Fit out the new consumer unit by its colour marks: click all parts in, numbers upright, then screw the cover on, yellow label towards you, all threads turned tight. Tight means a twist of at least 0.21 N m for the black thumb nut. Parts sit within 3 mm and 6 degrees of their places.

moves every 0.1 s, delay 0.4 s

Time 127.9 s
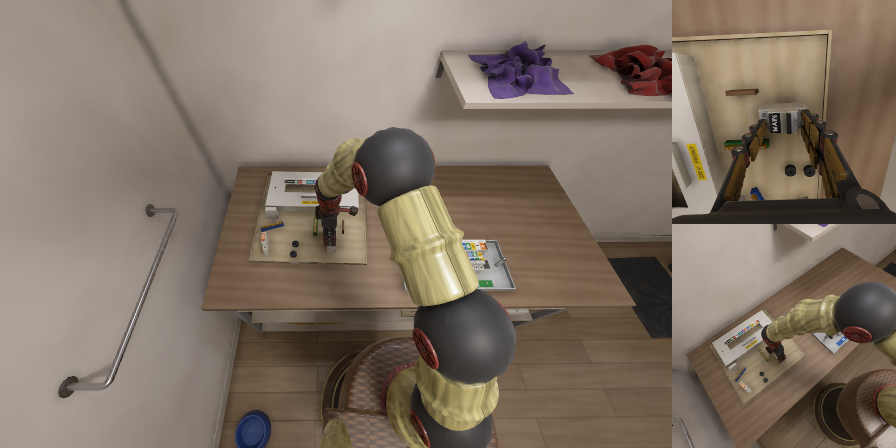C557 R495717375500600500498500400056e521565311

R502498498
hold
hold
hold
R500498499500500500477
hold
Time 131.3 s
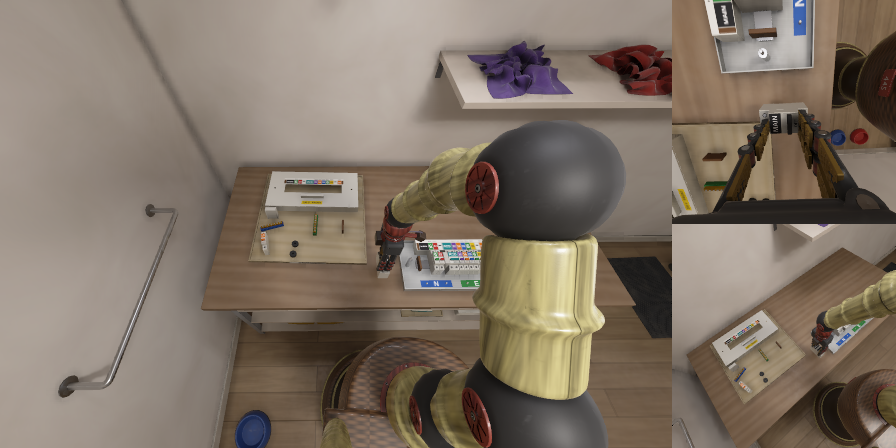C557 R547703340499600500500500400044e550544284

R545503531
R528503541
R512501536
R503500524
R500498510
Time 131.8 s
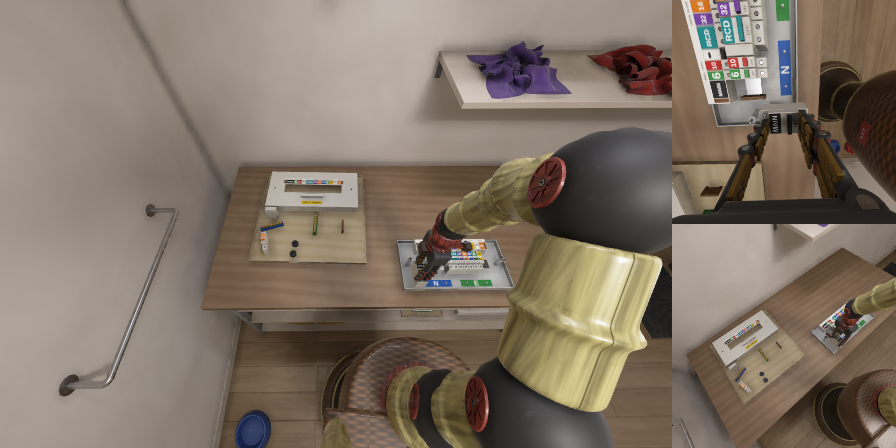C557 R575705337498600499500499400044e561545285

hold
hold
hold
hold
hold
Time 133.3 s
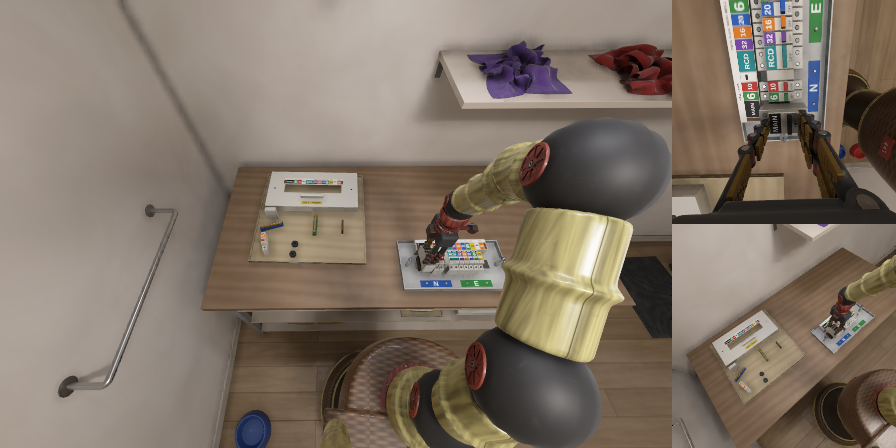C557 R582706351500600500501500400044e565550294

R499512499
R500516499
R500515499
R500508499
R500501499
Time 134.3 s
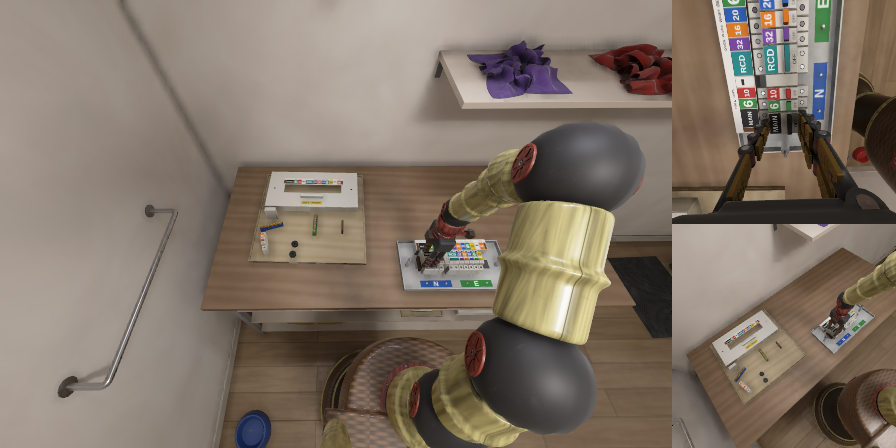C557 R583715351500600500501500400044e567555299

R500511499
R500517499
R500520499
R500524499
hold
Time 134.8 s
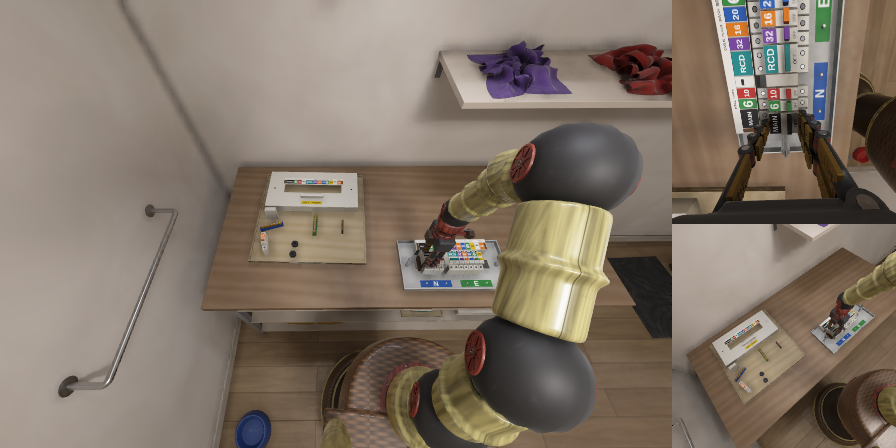C557 R583716352500600500501500400044e567556301

R500515499
R500501499
R500494499
R500493499
hold
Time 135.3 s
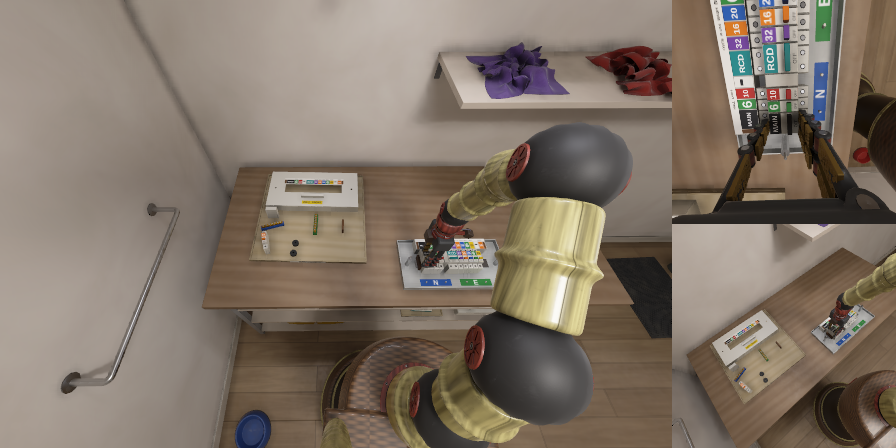C556 R584716354501600500501500400044e568557305

R500493499
hold
R500493499500500500512
hold
hold
hold
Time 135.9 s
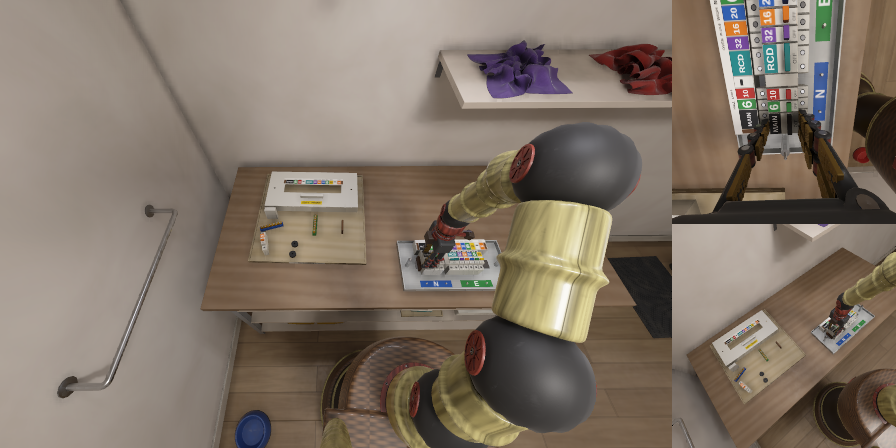C557 R583716351500600500501500400044e567555300

hold
hold
hold
hold
hold
hold
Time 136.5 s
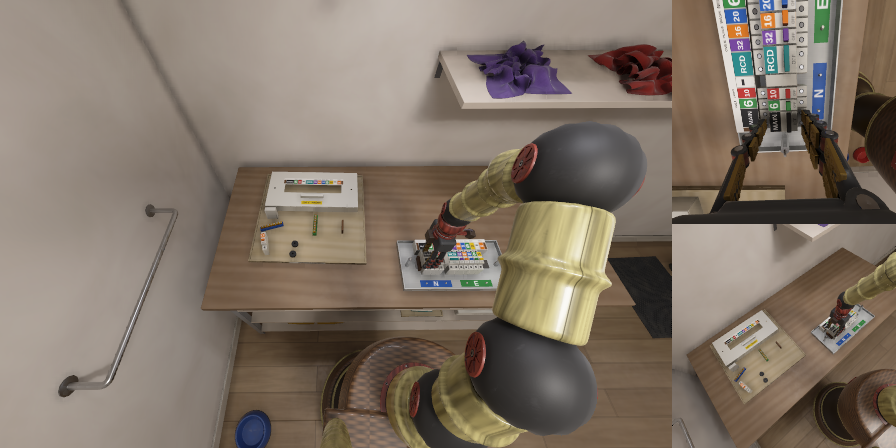C557 R584714352500600500501500400056e567554300

hold
hold
hold
R500499498
hold
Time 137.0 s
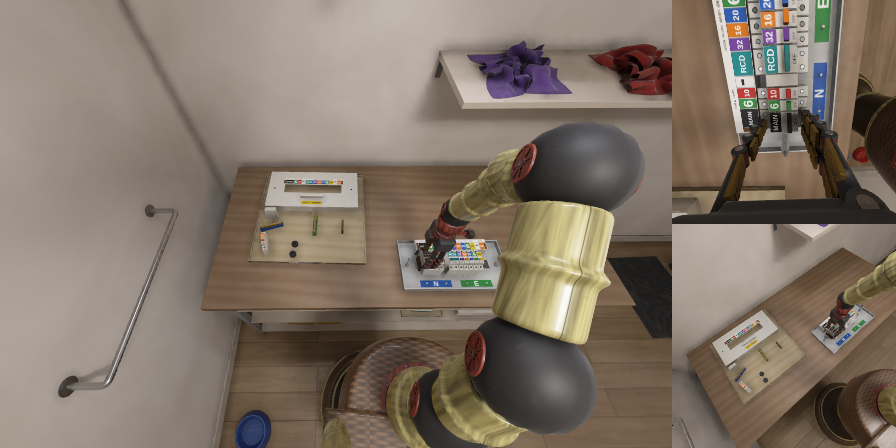C557 R583715352500600500501500400056e567555300

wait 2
R497490500500501500500
R492482501500504500500
R481478505501510500500
R468482508500517500500
R454489512500525500500
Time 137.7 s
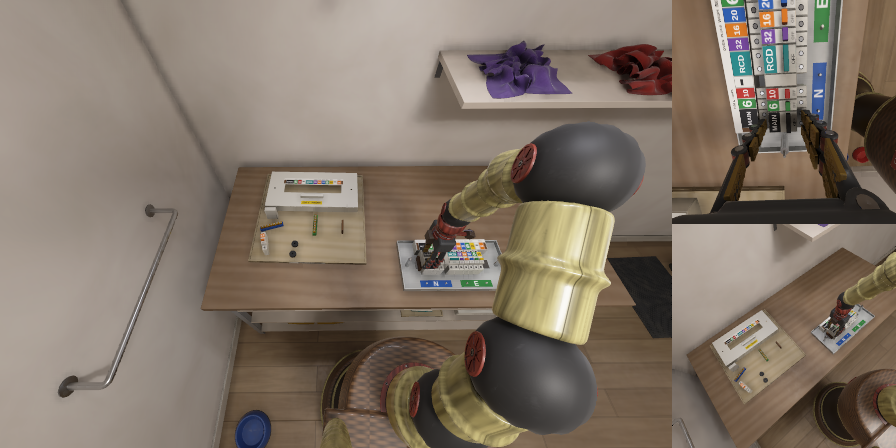C557 R583715351500600500501500400056e567554299

R444496516500530501500
R439499517500533501500
R438499517500534501500
R438499516500534501500
R438499516500534501500
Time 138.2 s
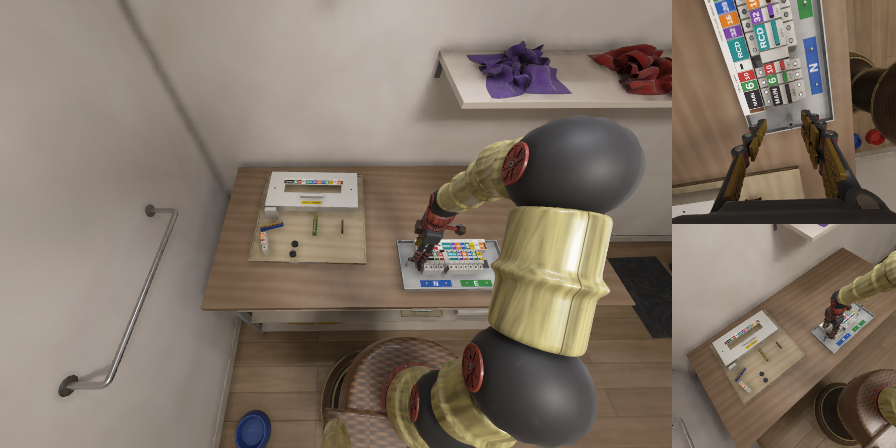C557 R568707356501600500472501404056e556551297

R438498517501534501500
R438498517501534501500
R438499517500534502500
R438499517500534502500
R438499518501535501500
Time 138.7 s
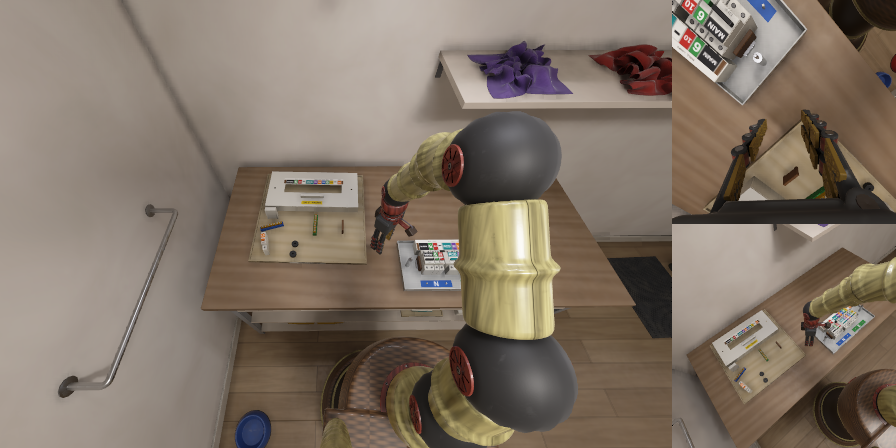C557 R540707364501600500426501432056e544553301

R438498517501535501500
R438498517500534501500
R438498517500534501500
R438499517501534501500
R438499517501534501500
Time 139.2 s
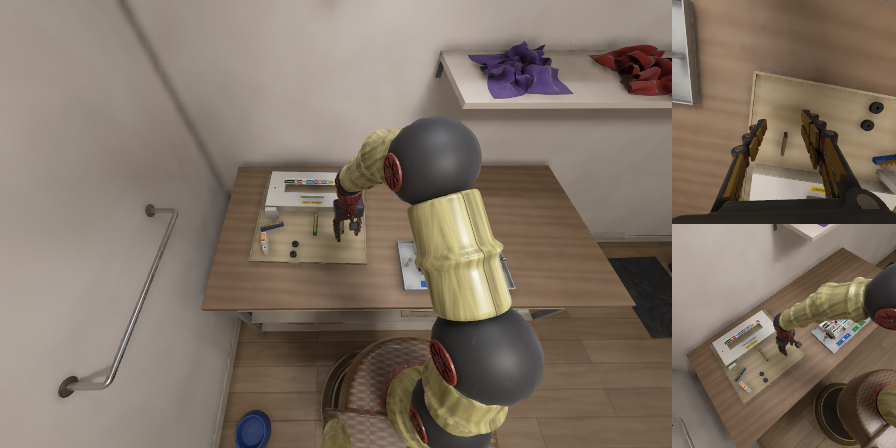C557 R504707374501600500400501493056e525559307

R439499517501534502500
R439499517501534502500
R439502517500534501500
R439505517500534501500
R445509515501531501500
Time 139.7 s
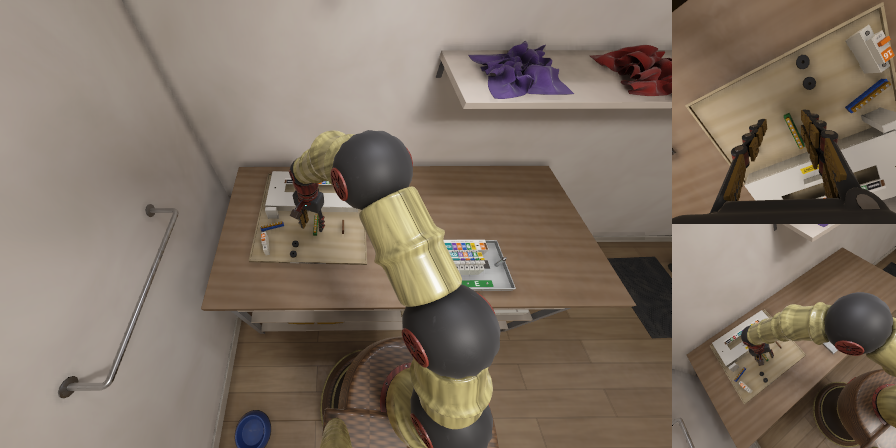C557 R472707383501600500414501551056e509570312

R453509513501526501500
R467506508501519501500
R480503505501512501500
R492500501501506501500
hold
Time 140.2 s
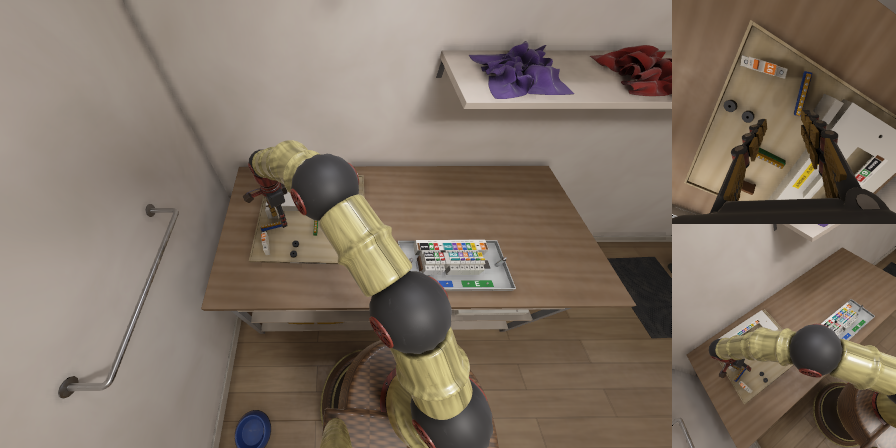C557 R445710390501600499452501588056e496583317

hold
hold
hold
R501499499
hold
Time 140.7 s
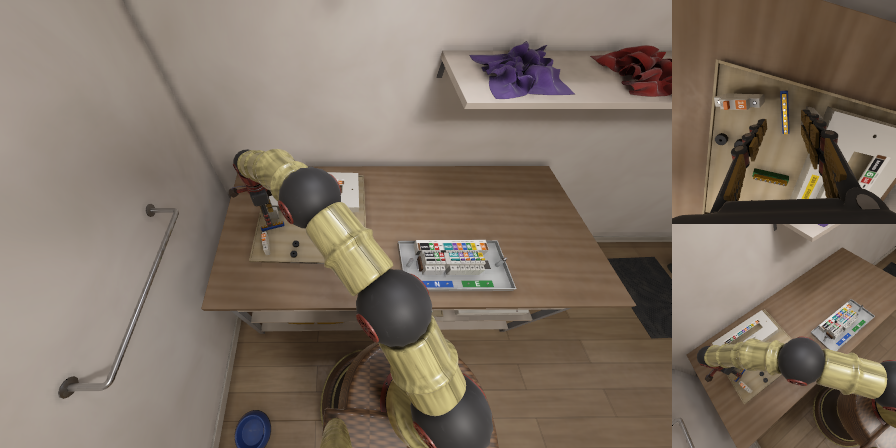C557 R435712393501600500471500596056e491591318

R502498499
hold
R502498499
hold
hold
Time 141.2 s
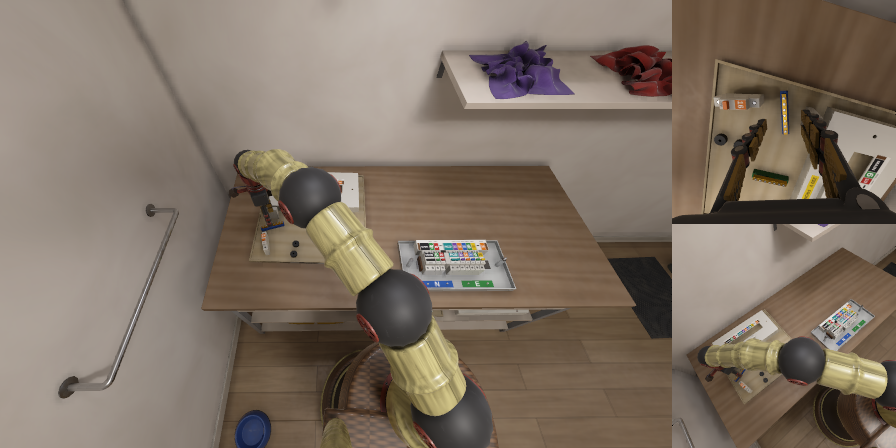C557 R435713393500600500471500596056e491591318

R501498499500500500460
hold
hold
hold
hold
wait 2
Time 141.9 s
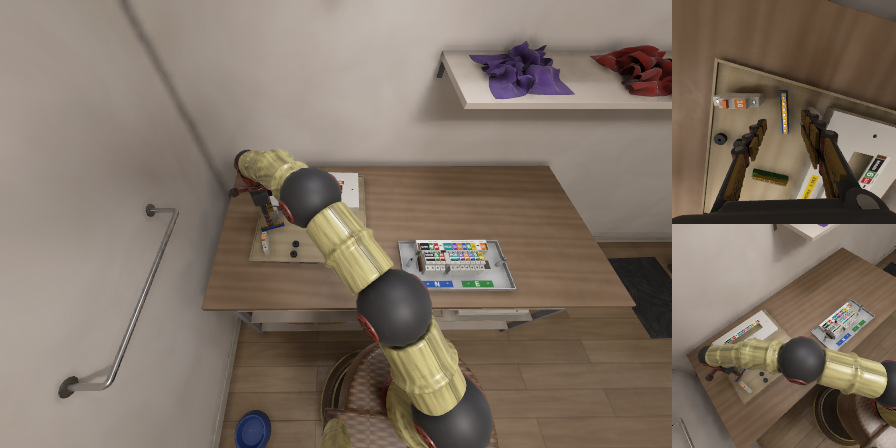C557 R435713394501600500471500596056e491591319

hold
hold
hold
hold
hold
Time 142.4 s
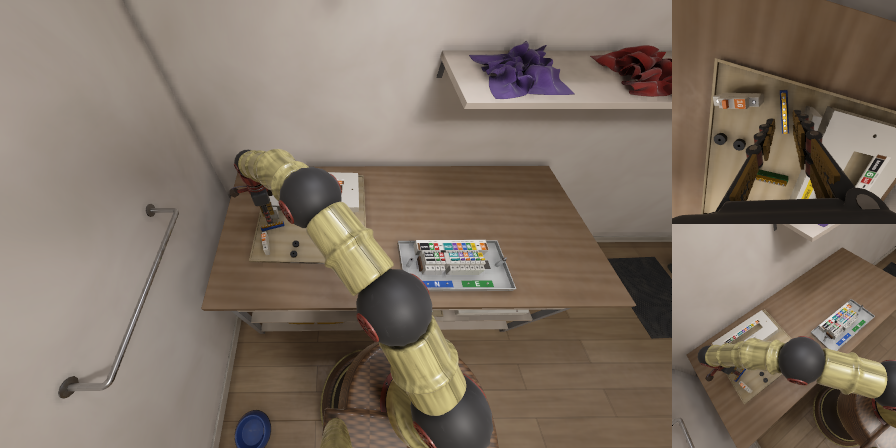C557 R435713394501600500471500596020e491591319

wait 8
R501502499
R501509499
R502518499
R502523500
R502524500
R501521500501499501500
R501513499
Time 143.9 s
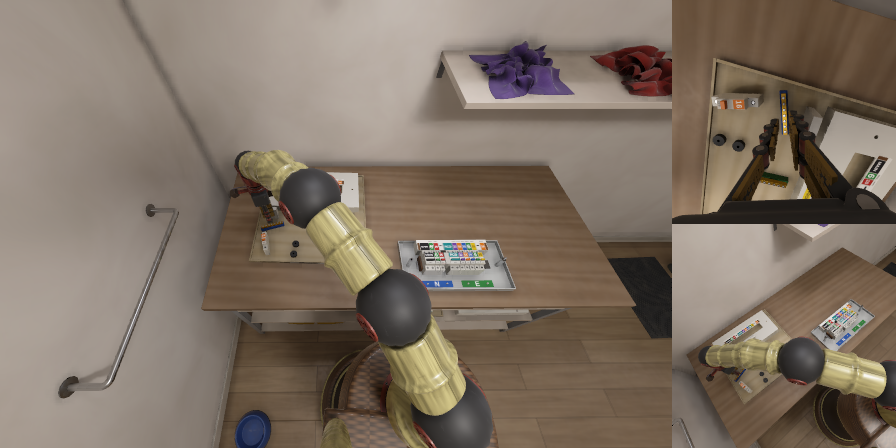C557 R435715394501600500471500596016e490592319

hold
hold
hold
hold
hold
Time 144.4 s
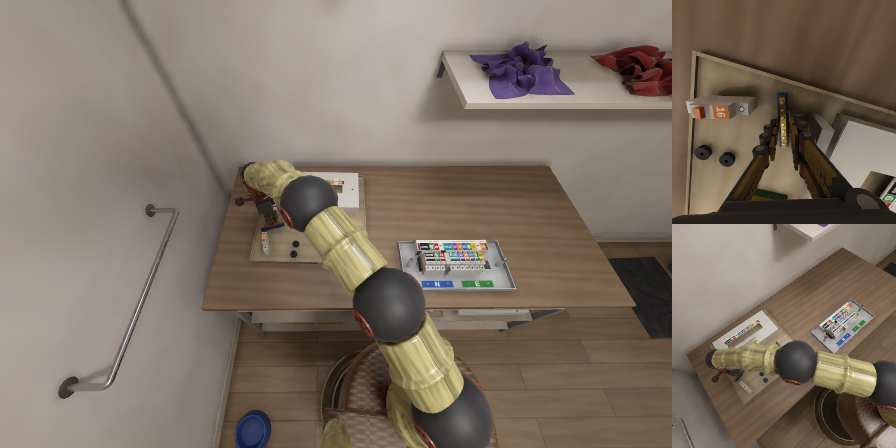C557 R435726394500600500470500595016e489599321

hold
hold
R501497498500500500484
hold
hold
R501498499
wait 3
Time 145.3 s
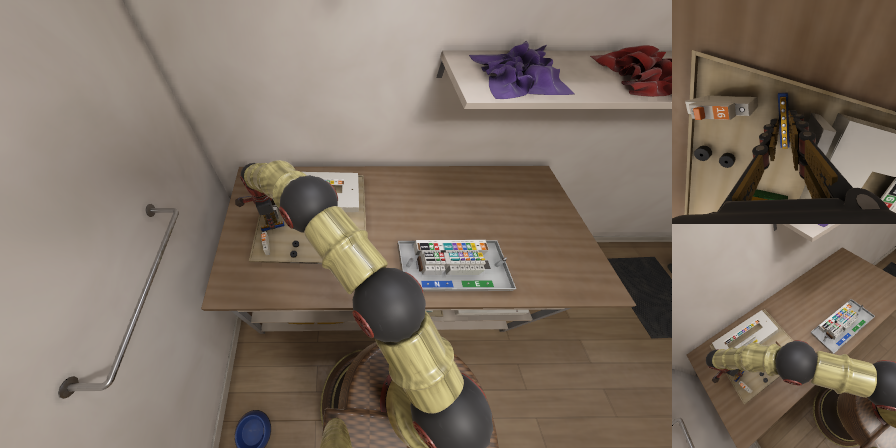C557 R435726394500600500470500595013e489599321

hold
hold
hold
hold
hold
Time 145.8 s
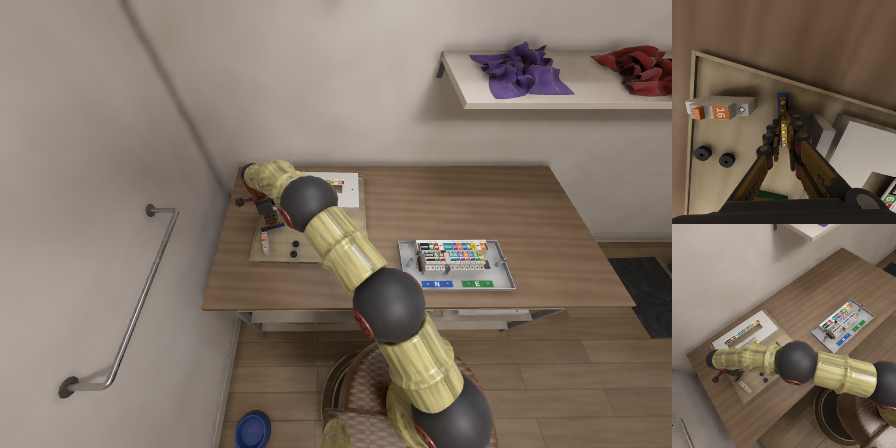C557 R435726394500600500470500595008e489599321

R501488498
R503477498500499500500
R511461495500495500500
R524454490500489500500
R539459484500481500500
R553474479499474500500
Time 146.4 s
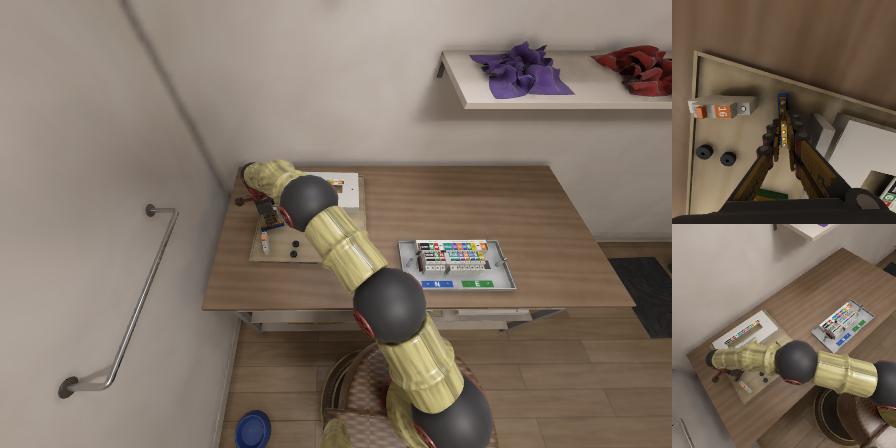C557 R435724393500600500470500595008e489598321

R561489476499470499500
R564496475499468499500
R565499474500467499500
R565499474500467499500
R565498474500467499500
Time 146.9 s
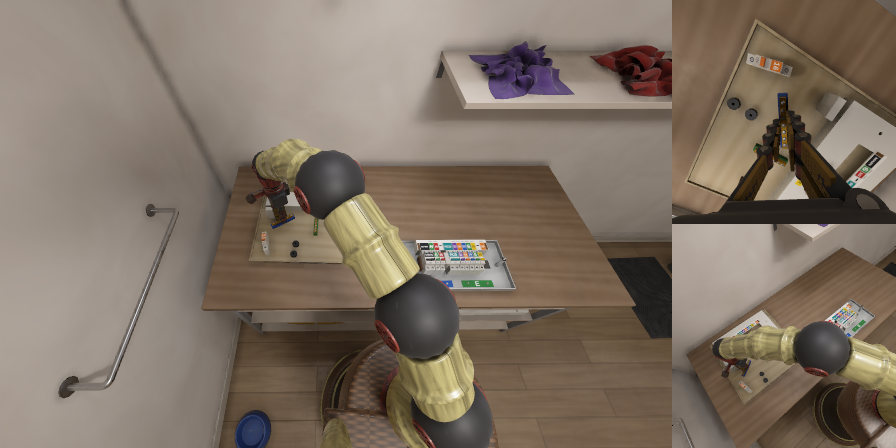C557 R453707387499600501443499582008e499578315

R566499474499467499500
R566499474499467499500
R565499474499467499500
R565498474500467499500
R565498475500466499500
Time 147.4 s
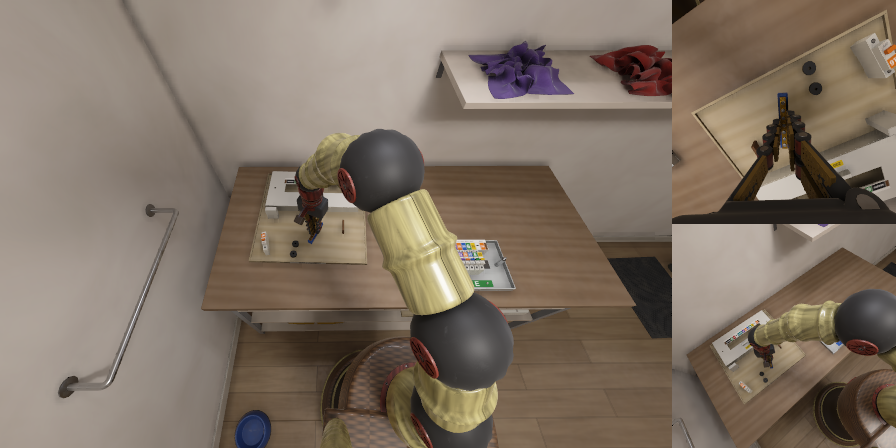C557 R485707375499600501407499537008e516563307

R565499474500466499500
R565499474500467499500
R566499475500467499500
R566499475500467499500
R565499474500467499500
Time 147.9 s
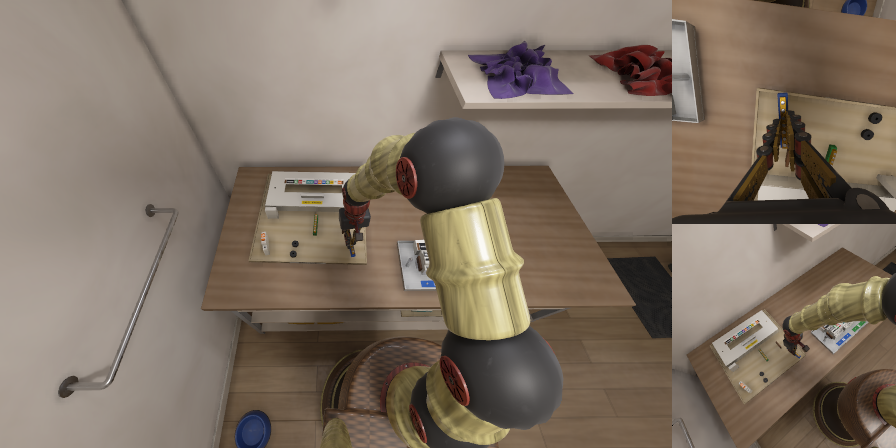C557 R521707361499600500404499472008e536553299

R565499474500467499500
R565498475500467498500
R566499475500467498500
R566499475500467498500
R564502475500468499500
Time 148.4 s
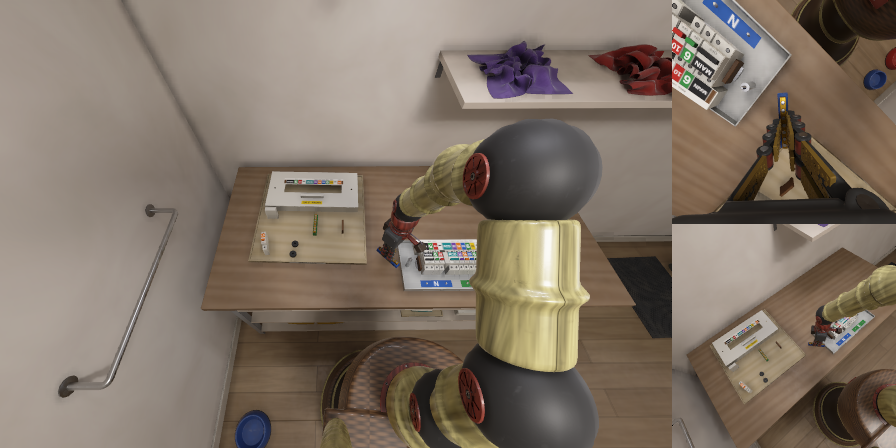C557 R554707348498600500436499423008e552549292

R556511479500472499500
R545520483500478499500
R529523489500485498500
R515519494500492498500
R506510498
